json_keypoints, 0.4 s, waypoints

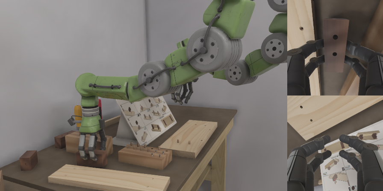R 573 -285 162, 14 -2 -99, 18 98 0, 16, tips 18 -16 147, 18 16 147, -18 16 147, -18 -16 147. L 596 232 44, 0 0 -100, 43 -90 0, 30, tips 18 23 144, 18 -24 145, -18 -24 144, -18 22 144. Base. Camera -170 782 420, 67 -72 -17, -74 -68 -4
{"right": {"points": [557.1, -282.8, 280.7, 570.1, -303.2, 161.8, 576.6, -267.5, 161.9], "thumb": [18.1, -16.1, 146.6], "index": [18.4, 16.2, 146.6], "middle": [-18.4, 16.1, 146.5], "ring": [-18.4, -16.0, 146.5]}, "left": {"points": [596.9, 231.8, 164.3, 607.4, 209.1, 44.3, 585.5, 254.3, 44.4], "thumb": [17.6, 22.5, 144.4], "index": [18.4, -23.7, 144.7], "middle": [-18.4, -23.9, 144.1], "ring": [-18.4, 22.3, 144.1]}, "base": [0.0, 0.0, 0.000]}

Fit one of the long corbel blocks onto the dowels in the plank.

{"right": {"points": [557.1, -282.8, 280.6, 570.1, -303.2, 161.7, 576.6, -267.5, 161.8], "thumb": [18.1, -16.2, 146.5], "index": [18.4, 16.1, 146.6], "middle": [-18.4, 16.1, 146.4], "ring": [-18.4, -16.1, 146.4]}, "left": {"points": [569.4, 210.0, 203.9, 580.9, 191.1, 84.6, 565.0, 222.6, 83.4], "thumb": [18.7, -26.4, 106.6], "index": [18.4, 39.3, 82.4], "middle": [-18.4, 38.6, 83.6], "ring": [-18.4, -39.7, 83.6]}, "base": [0.1, -0.1, 0.000]}
